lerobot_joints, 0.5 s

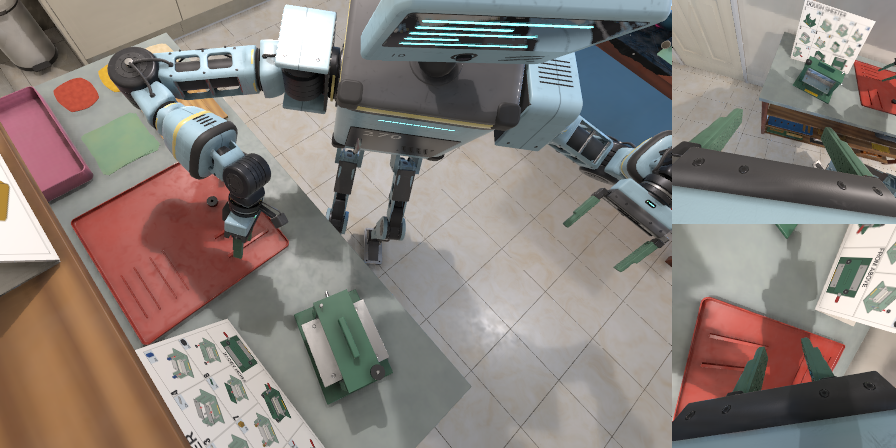R joints 102 82 -85 142 -120 81 -20, 391 -349 152, 37 -11 -92, 92 -11 38, 48. L joints 22 60 50 134 -76 90 -6, 366 368 352, 58 -53 -62, -67 -75 1, 110. Torso joints 413. Base. Camera 664 -170 947, -41 4 -91, -10 99 9
{"right_j1.pos": 102.1, "right_j2.pos": 82.0, "right_j3.pos": -85.0, "right_j4.pos": 141.9, "right_j5.pos": -120.2, "right_j6.pos": 81.4, "right_j7.pos": -19.6, "right_grip.pos": 43, "left_j1.pos": 21.6, "left_j2.pos": 60.3, "left_j3.pos": 49.6, "left_j4.pos": 134.0, "left_j5.pos": -75.9, "left_j6.pos": 90.4, "left_j7.pos": -5.6, "left_grip.pos": 100, "t1.pos": 412.9, "forward.pos": 0.0, "left.pos": 0.0, "turn_left.pos": 0.0}

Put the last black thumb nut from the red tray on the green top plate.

{"right_j1.pos": 98.4, "right_j2.pos": 102.4, "right_j3.pos": -90.8, "right_j4.pos": 140.0, "right_j5.pos": -117.5, "right_j6.pos": 69.3, "right_j7.pos": -68.2, "right_grip.pos": 43, "left_j1.pos": 21.7, "left_j2.pos": 60.4, "left_j3.pos": 49.6, "left_j4.pos": 133.9, "left_j5.pos": -75.9, "left_j6.pos": 90.3, "left_j7.pos": -5.5, "left_grip.pos": 100, "t1.pos": 412.4, "forward.pos": 0.0, "left.pos": 0.0, "turn_left.pos": 0.0}
